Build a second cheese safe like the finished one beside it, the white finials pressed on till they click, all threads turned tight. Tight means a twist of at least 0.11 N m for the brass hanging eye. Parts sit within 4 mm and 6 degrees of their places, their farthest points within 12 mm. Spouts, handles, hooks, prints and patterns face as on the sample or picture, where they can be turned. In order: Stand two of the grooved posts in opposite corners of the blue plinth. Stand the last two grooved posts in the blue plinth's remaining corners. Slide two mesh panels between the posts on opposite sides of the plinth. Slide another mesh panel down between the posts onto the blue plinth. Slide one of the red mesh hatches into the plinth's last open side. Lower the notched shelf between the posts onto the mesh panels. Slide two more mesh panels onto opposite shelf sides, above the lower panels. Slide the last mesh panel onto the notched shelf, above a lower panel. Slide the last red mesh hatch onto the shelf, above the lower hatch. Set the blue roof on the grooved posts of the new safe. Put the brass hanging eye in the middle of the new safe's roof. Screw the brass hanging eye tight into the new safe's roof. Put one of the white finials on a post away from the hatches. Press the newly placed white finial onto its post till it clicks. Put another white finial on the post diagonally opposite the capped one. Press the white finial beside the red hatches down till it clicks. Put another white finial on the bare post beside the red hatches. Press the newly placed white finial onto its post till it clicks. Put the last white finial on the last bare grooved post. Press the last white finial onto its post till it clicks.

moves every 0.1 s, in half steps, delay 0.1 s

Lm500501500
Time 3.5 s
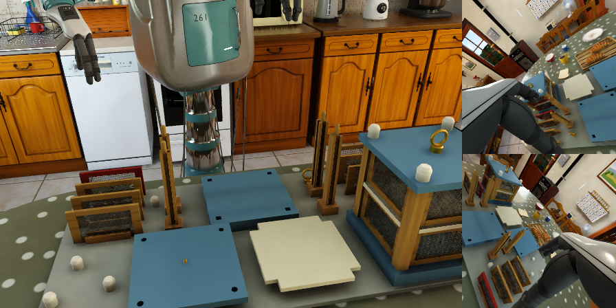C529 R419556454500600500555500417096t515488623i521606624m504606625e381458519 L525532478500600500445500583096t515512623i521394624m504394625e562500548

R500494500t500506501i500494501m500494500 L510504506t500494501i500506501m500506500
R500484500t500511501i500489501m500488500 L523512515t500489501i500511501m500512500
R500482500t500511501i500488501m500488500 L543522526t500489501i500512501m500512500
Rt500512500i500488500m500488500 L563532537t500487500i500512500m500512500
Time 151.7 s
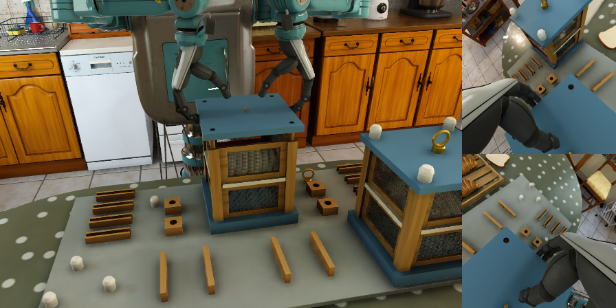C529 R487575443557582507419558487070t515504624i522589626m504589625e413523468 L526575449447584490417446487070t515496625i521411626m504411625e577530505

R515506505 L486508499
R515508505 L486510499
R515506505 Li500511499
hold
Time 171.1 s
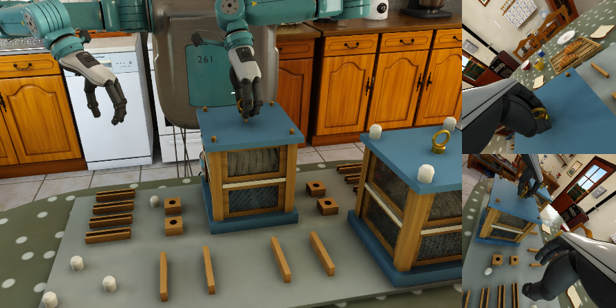C529 R431576437500600500586500449050t515514624i521579625m504579625e361535499 L506579446500600499460501592014t516468625i521439626m504440625e569526481

hold
L501500502497506506500
L502504503494510510500
L502506503495508508500
L501508502t500489497
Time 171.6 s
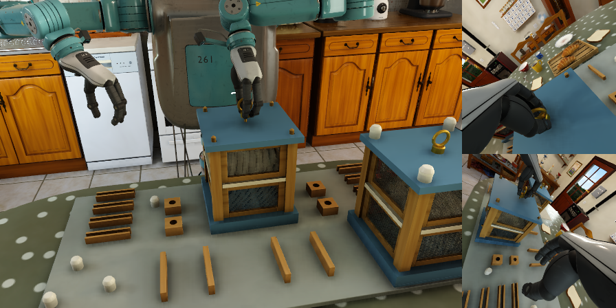C529 R431576437500600500586500449050t515514624i521579625m504579625e361535499 L507580447495600497464501593014t516468625i521439626m504440625e572527482

L500510500
L500510500
L500508500
L500508500
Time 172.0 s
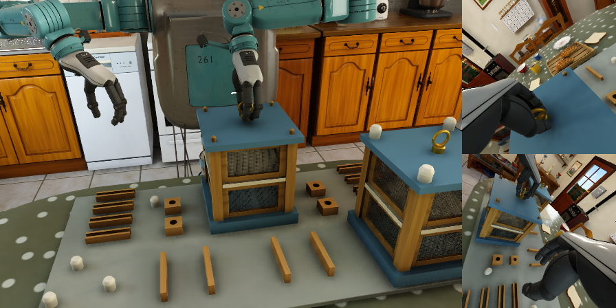C529 R431576437500600500586500449050t515514624i521579625m504579625e361535499 L507582447495600496465502594014t515468625i521439626m504440625e573529482

hold
hold
L500502500500520500500t501486496i500511497m501503499
L500502500500544500500t501485495m501504499
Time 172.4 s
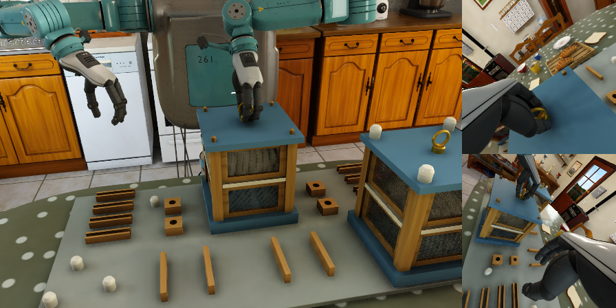C529 R431576437500600500586500449050t515514624i521579625m504579625e361535499 L507582447495600496465502594014t515468625i521439626m504440625e573529482

L503504501501570502500
L503504501501590502500i499511496e576506539
L503504501500598500500
L503502501500600500500
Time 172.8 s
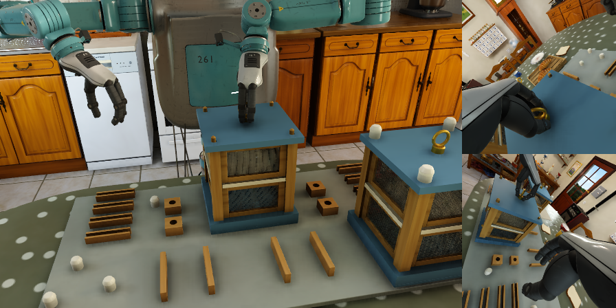C529 R431576437500600500586500449050t515514624i521579625m504579625e361535499 L507582447494600500520501598013t515467625i522440626m504440625e588530489

L503502501500596500500e539508526
L503502498501588502500
L503502498501584502500
L503502498501584502500e489520490
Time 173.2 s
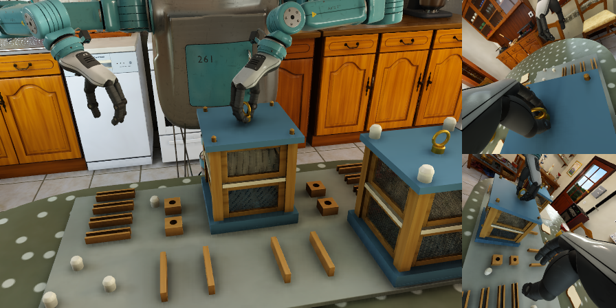C529 R431576437500600500586500449050t515514624i521579625m504579625e360535499 L507582447495600505577501564013t515467624i521439626m504440625e593533493

L502502496500586500500
L502502496498592501500
L501502497500600500500
L501502497500602500500e419518457
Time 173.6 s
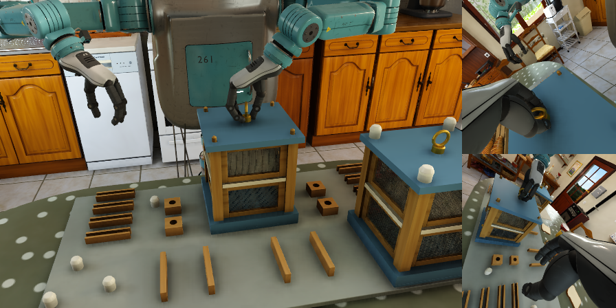C529 R431576437500600500586500449050t515514624i521579625m504579625e361535499 L507582447498600506599501514013t515467624i521439626m504440625e588537489

L501500497501602502500
L501500497500602500500
L499502498500602500500
L498500497500600500500e382484477
